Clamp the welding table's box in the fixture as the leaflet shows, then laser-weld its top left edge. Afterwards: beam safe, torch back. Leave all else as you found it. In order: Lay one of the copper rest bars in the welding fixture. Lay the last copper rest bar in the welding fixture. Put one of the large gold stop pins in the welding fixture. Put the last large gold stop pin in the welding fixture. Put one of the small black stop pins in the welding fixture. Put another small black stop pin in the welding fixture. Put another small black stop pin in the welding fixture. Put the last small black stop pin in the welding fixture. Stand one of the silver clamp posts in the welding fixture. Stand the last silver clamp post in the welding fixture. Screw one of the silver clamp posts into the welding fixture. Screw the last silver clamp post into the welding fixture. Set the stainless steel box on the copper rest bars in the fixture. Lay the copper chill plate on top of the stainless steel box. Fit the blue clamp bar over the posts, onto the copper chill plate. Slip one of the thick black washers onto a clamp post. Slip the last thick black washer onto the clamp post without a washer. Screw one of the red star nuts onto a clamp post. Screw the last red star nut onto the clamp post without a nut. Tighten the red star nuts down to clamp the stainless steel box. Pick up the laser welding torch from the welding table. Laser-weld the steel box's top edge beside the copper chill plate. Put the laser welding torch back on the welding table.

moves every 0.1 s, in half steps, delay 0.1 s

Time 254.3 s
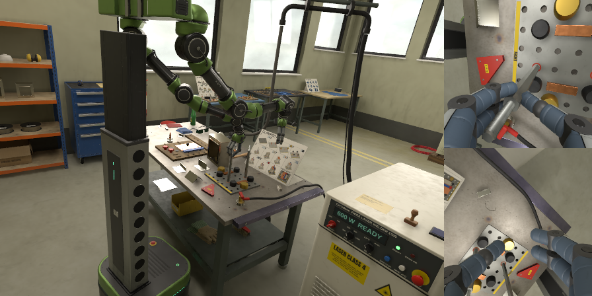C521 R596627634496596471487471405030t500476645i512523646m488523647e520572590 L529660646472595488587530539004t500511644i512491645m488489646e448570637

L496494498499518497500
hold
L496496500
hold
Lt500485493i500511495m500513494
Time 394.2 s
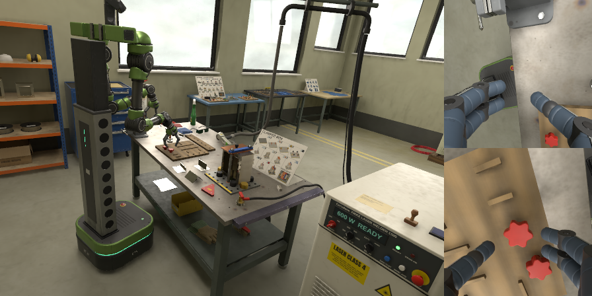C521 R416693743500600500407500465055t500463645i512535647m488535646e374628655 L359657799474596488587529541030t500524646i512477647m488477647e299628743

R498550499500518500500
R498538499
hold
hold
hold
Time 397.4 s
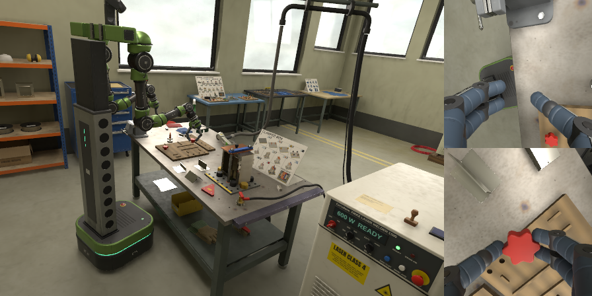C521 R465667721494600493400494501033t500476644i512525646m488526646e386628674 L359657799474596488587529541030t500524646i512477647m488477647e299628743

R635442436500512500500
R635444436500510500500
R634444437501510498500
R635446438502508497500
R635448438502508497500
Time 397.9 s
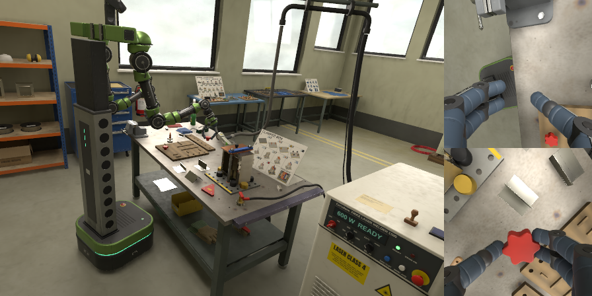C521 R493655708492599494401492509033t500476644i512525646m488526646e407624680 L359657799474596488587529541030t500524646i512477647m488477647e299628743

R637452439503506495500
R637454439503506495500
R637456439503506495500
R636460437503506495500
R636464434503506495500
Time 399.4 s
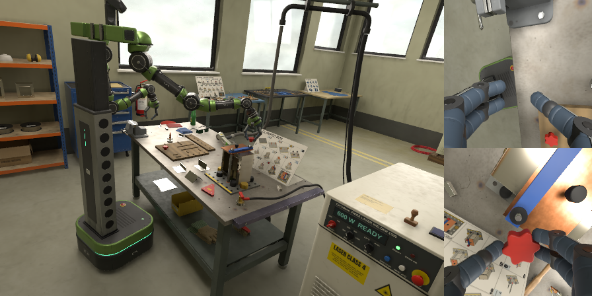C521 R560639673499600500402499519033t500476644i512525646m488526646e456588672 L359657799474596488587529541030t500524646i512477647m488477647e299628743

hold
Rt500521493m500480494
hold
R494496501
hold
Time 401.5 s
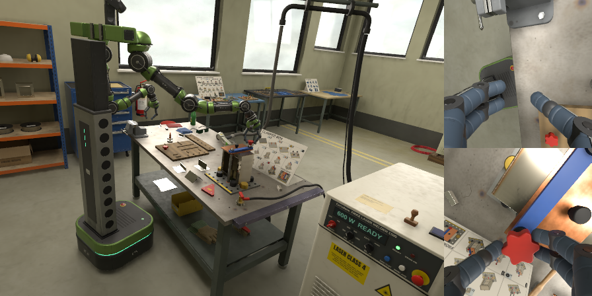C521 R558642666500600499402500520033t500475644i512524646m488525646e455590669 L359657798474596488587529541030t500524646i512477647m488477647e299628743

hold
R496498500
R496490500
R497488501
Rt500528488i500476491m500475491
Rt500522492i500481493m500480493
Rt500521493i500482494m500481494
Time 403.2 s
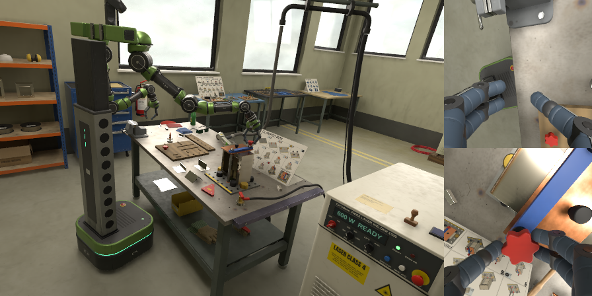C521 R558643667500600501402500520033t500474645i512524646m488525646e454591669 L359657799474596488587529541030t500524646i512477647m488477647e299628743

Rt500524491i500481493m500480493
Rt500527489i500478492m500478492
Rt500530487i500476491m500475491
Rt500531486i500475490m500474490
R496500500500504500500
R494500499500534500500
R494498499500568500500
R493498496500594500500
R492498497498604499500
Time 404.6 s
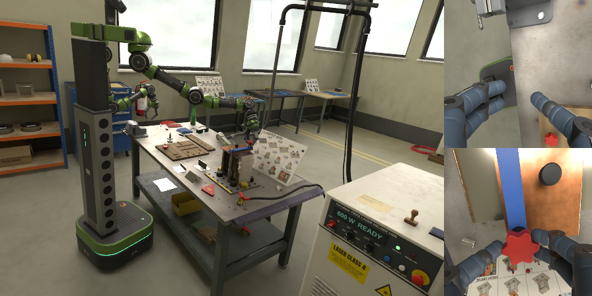C521 R558644666500600501452499588033t500475644i512524646m488525646e465571675 L359657799474596488587529541030t500524646i512477647m488477647e299628743

Rt500521493i500482494m500481494
Rt500523492i500481494m500480493
Rt500527490i500478492m500477492
Rt500530488i500476491m500475491
R493498500t500516495i500487496m500487496
R490496505t500499500i500499500m500499500
R488496511t500498500i500501500m500501500
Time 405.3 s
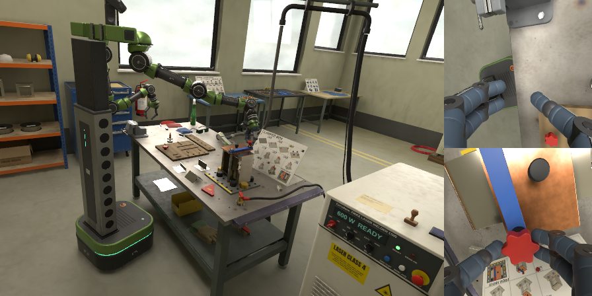C521 R558643666500600501458499591034t500474645i512524646m488526646e466569675 L359657799474596488587529541030t500524646i512477647m488477647e299628743

R485496517t500498500i500503500m500503500
R478496517500498500500t500498500i500505500m500504500
R459496512500494500500t500495500i500509500m500508500
R447496514500488500500t500495500i500508501
R441496522501486498500t500497500m500505501
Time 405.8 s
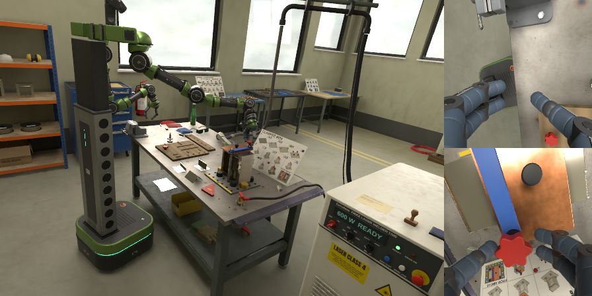C521 R554643668500600500457500590050t500464645i512531646m488531646e459583676 L359657798474596488587529541030t500524646i512477647m488477647e299628743

R450496535501484498500
R468498548500484500500i500502500
R490498553500484500500m500501500
R514498553500484500500t500504500
R536498544501484498500t500504500
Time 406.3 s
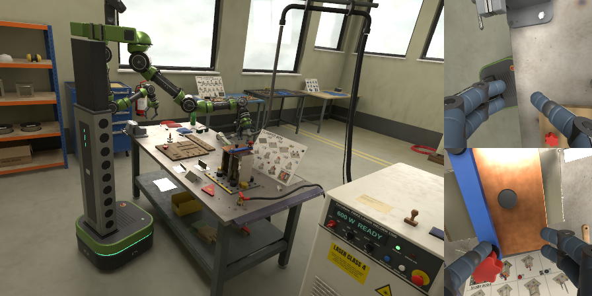C521 R546643675499600500448500585057t500461645i512535647m488535647e452592679 L359657798474596488587529541030t500524646i512477647m488477647e299628743

R555498529501482498500t500501500
R557502503500482500500t500496501
R551500475502482501500t500494501
R534498453503484499500t500493501
R515496439503484499500t500491501
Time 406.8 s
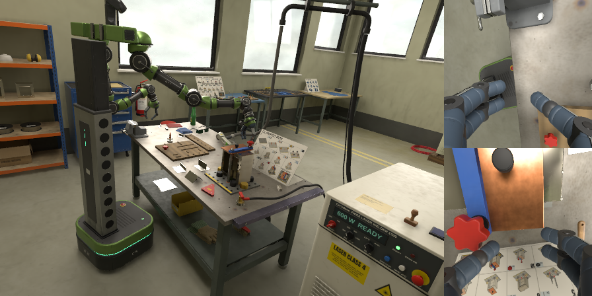C521 R556644680499600500438500578050t500468645i512536647m488536647e460580680 L360657799474596487586529541030t500524646i512477647m488477647e299628743

R494496435501486498500t500492500
R471498437500486500500t500493500
R455498455500488500500
R445498475
R443498497t500503500
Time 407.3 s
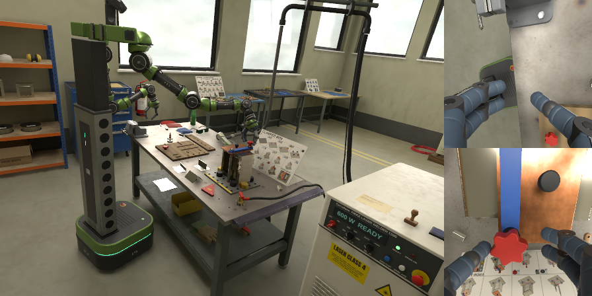C521 R554644668500600501430499572060t500459645i512536647m488536647e454591673 L359657798474596488587529541030t500524646i512477647m488477647e299628743

R446498518t500504500
R459498536500500500500t500505500
R474498550t500506500
R496498556
R517498556t500505500
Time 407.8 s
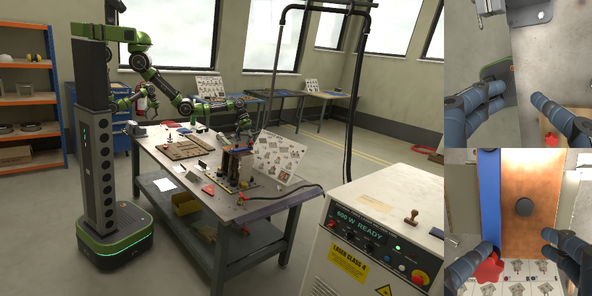C521 R545644672500600500430500572056t500462646i512536647m488536647e447599676 L359657798474596488587529541030t500524646i512477647m488477647e299628743

R539498548
R555500529t500497500
R559500504t500495500
R553500479t500493501
R538498458t500491501
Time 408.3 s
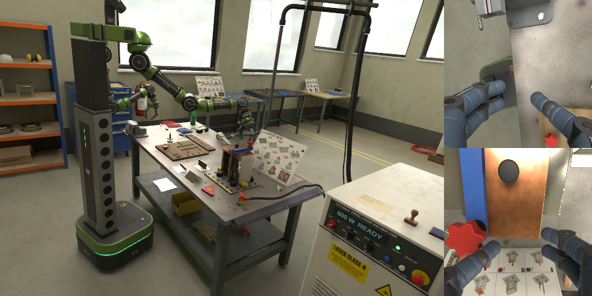C521 R553644680499600500430500571048t500470645i512536647m488536647e456587679 L359657799474596487587529541030t500524646i512477647m488477647e299628743

R520498442t500490501
R499496438t500491501
R474498439t500493500
R457496456t500498500
R445498475t500501500
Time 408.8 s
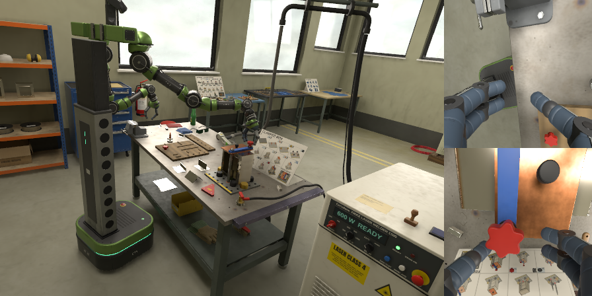C521 R556644669499600501429499571060t500458646i512536647m488536647e456588674 L359657798474596488587529541030t500524646i512477647m488477647e299628743

R444496498t500504500
R448498519t500504500
R461498537t500505500
R475498551t500505500
R496498556
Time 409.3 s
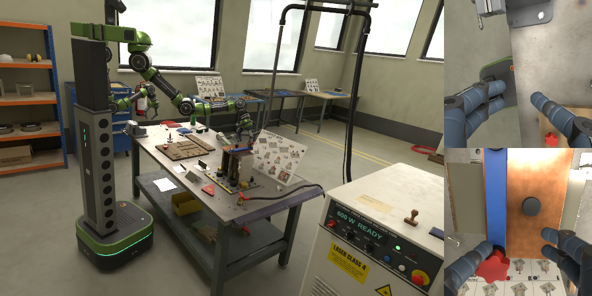C521 R546644670500600500430500571058t500460646i512536647m488536647e447598675 L359657798474596488587529541030t500524646i512477647m488477647e299628743

R516498557t500505499
R539498548
R556500528t500497500
R557502503t500495501
R553500479t500493501
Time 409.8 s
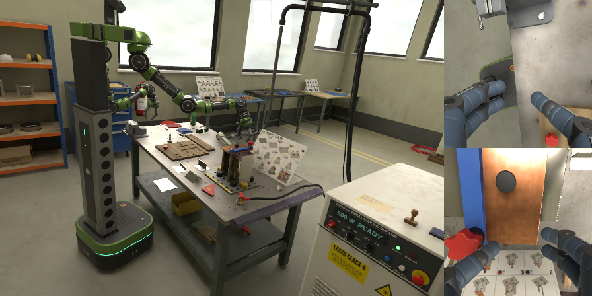C521 R550644680500600500430500571048t500470644i512536647m488536647e454590679 L359657799474596487587529541030t500524646i512477647m488477647e299628743

R538498458t500491501
R520498442t500491501
R499498438t500491501
R474498439
R458496455
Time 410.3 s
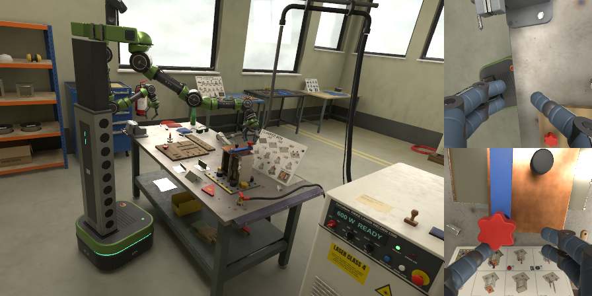C521 R557644672499600501429499571059t500459646i512536647m488536647e457585675 L360657799474596488587529541030t500524646i512477647m488477647e299628743

R445498475t500501500
R444498498t500504500
R448500519t500504500
R461498537t500505500
R475498551
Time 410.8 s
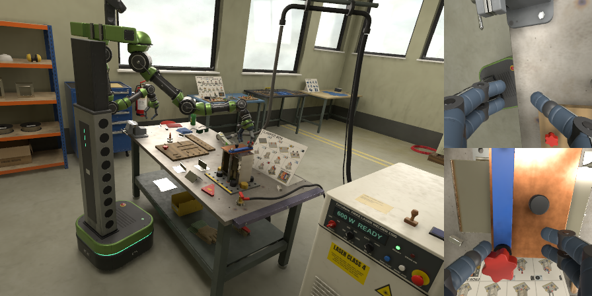C521 R547644669500600500430500571058t500460646i512536647m488536647e448598674 L359657798474596488587529541030t500524646i512477647m488477647e299628743

R496498556t500505499
R516498557
R529496549
hold
R515500510t500495501
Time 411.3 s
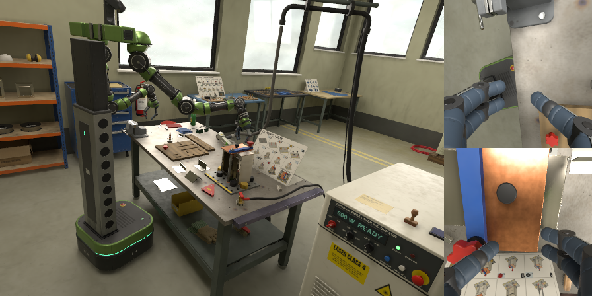C521 R547644679500600500430500572050t500469644i512536647m488536647e450595679 L359657799474596488587529541030t500524646i512477647m488477647e299628743

Rt500494501
Rt500493501
Rt500492501
R500500496t500492501
R517498496t500491501
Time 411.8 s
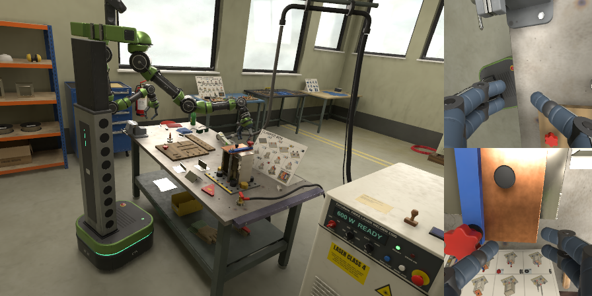C521 R548644680500600500429500571051t500468645i512536647m488536647e451594679 L359657799474596488587529541030t500524646i512477647m488477647e299628743

R538498493t500491501
R549498481t500490501
R547498466t500489501
R531500446t500488501
R512500439t500490500
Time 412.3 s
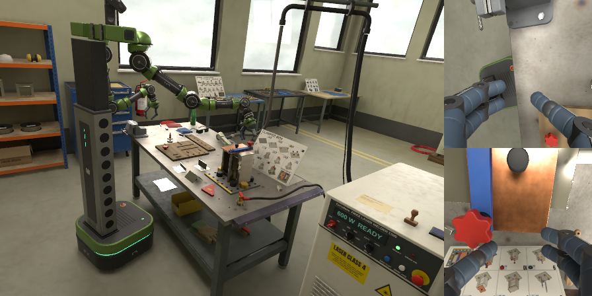C521 R556644678500600500429499570055t500463646i512536647m488536647e458584678 L359657799474596488587529541030t500524646i512477647m488477647e299628743

R489498439t500494500
R471494449t500499500
R455496467t500504500
R447498486t500507500
R446500507t500507500
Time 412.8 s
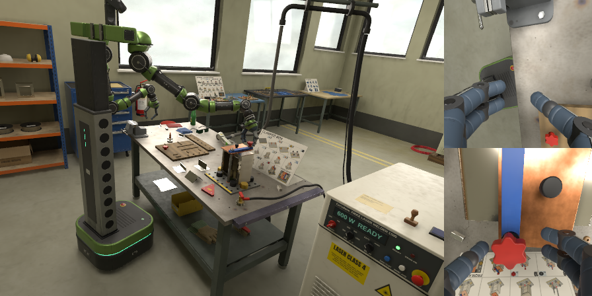C521 R553644667500600501430500571061t500458646i512536647m488536647e453592673 L359657798474596488587529541030t500524646i512477647m488477647e299628743

R451498521
R462498538t500505499
R478498550
R500498557t500506499
R520496555
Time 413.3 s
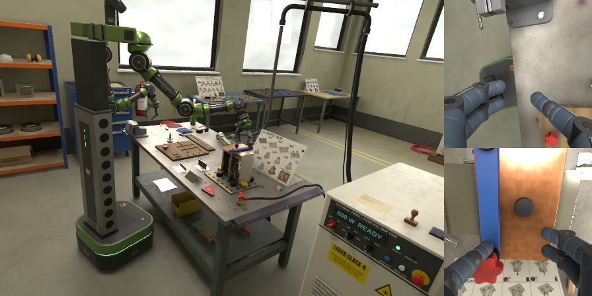C521 R544645672500600500430500572055t500463645i512536647m488536647e447598676 L359657798474596488587529541030t500524646i512477647m488477647e299628743

R541498544
R555500525t500497501
R557502500t500495501
R552500478t500492501
R537498457t500491501
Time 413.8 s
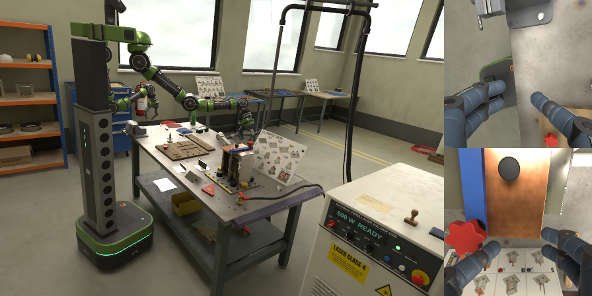C521 R553645680500600500430500571048t500470644i512536647m488536647e456586679 L359657799474596488587529541030t500524646i512477647m488477647e299628743

R519498443t500490501
R496496439t500492501
R475498442t500494501
R458498457
R448498474t500501500
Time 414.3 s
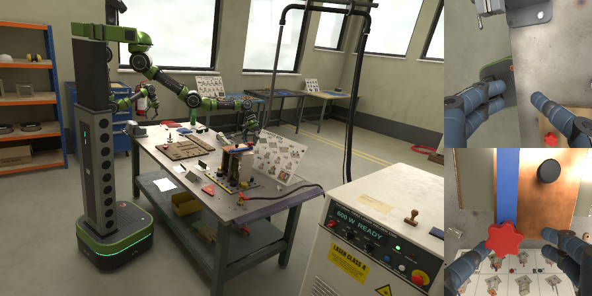C521 R556645669500600501429499571060t500458646i512536647m488536647e456588674 L360657798474596488587529541030t500524646i512477647m488477647e299628743

R446498497t500503500
R448498515t500504500
R457498535t500505500
R472498549t500506499
R493498557t500507499
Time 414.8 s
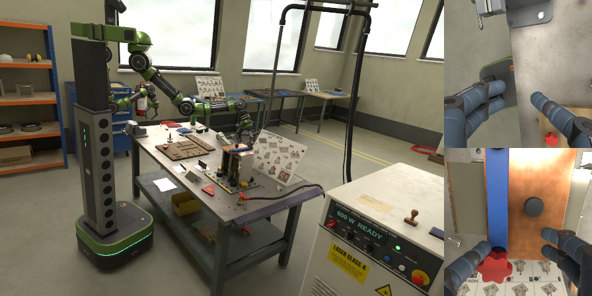C521 R546645670500600500430500571059t500459646i512536647m488536647e447599675 L359657798474596488587529541030t500524646i512477647m488477647e299628743

R513498558t500506499
R536498548
R547500534
R540500516t500495501
Rt500493501
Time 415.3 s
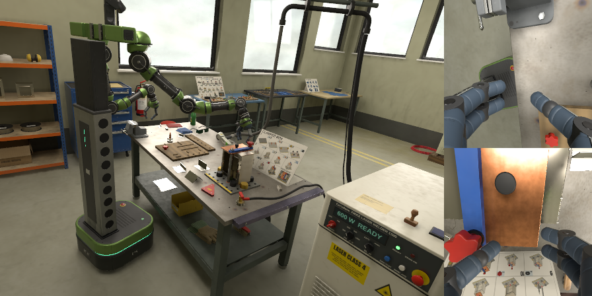C521 R549645680500600500430500571048t500471644i512536647m488536647e453591679 L359657799474596488587529541030t500524646i512477647m488477647e299628743

Rt500491501
Rt500490501
Rt500488501
Rt500487501
Rt500486501
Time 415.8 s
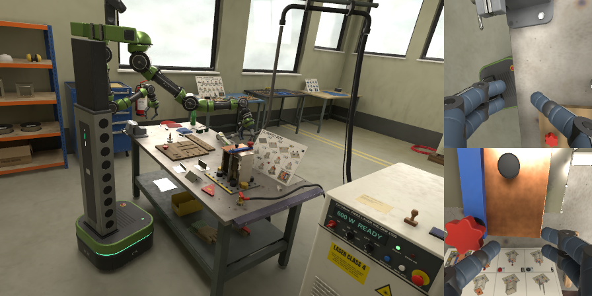C521 R551645681500600500429499571049t500469644i512536647m488536647e453590680 L359657799474596488587529541030t500524646i512477647m488477647e299628743

Rt500486501
Rt500486501
Rt500486501
R498484492t500485501
R493460496500500500500
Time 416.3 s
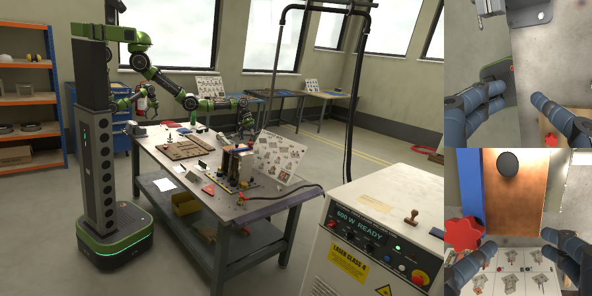C521 R551645681500600501429499571053t500466645i512536647m488536647e453591680 L359657799474596488587529541030t500524646i512477647m488477647e299628743

R471454512501494498500t500486501
R435476540501486498500t500488500
R398510566500480500500t500493500
R375534580499478502500t500506500
R368540580501478503500t500510500
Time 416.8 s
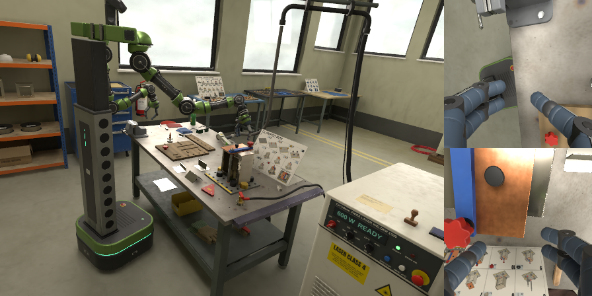C521 R541642687500600501424500565067t500452646i512536647m488536647e441604682 L360657798474596488587529541030t500524646i512477647m488477647e299628743

R366542575501478503500t500510499
R365542569501478506500
R363542565501478506500
R361540564501478506500
R358540565501478506500
